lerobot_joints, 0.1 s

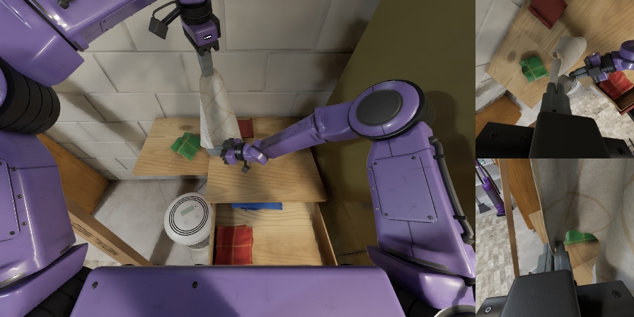R joints 118 4 31 100 121 -39 -161, 527 106 1025, 32 88 -35, 94 -35 0, 6. L joints 132 14 70 61 -21 -115 20, 584 85 1313, 21 0 -98, -85 -50 -18, 2. Torso joints 825. Base. Head 0 54. Camera 123 0 1531, 58 0 -81, 0 -100 0
{"right_j1.pos": 118.5, "right_j2.pos": 4.4, "right_j3.pos": 31.3, "right_j4.pos": 100.0, "right_j5.pos": 120.9, "right_j6.pos": -39.0, "right_j7.pos": -160.9, "right_grip.pos": 7, "left_j1.pos": 131.8, "left_j2.pos": 14.4, "left_j3.pos": 69.7, "left_j4.pos": 60.8, "left_j5.pos": -20.9, "left_j6.pos": -115.1, "left_j7.pos": 20.4, "left_grip.pos": 2, "t1.pos": 824.9, "forward.pos": 0.0, "left.pos": 0.0, "turn_left.pos": 0.0, "pan.pos": -0.1, "tilt.pos": 54.4}

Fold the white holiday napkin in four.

{"right_j1.pos": 118.5, "right_j2.pos": 4.4, "right_j3.pos": 31.3, "right_j4.pos": 100.0, "right_j5.pos": 120.9, "right_j6.pos": -39.1, "right_j7.pos": -160.9, "right_grip.pos": 8, "left_j1.pos": 131.8, "left_j2.pos": 14.4, "left_j3.pos": 69.7, "left_j4.pos": 60.8, "left_j5.pos": -20.9, "left_j6.pos": -115.1, "left_j7.pos": 20.4, "left_grip.pos": 0, "t1.pos": 824.9, "forward.pos": 0.0, "left.pos": 0.0, "turn_left.pos": 0.0, "pan.pos": -0.1, "tilt.pos": 54.2}
